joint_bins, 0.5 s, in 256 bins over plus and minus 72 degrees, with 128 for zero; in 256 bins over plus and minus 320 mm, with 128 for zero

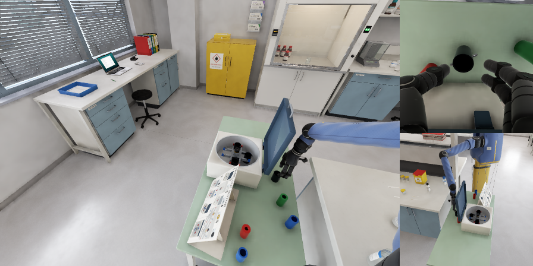R joints 82 68 -119 80 -48 9 -46, 678 -691 130, 6 12 -99, -86 51 1, 61, tips 0 -42 176, 15 41 178, -15 41 179. Torso joints 910. Base. Head -11 40. Camera 140 -27 1015, 75 -14 -65, -19 -98 -1

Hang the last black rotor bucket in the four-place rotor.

125 125 128 124 130 129 128 102 128 128 128 128 128 128 128 128 128 128 128 128 128 128 128
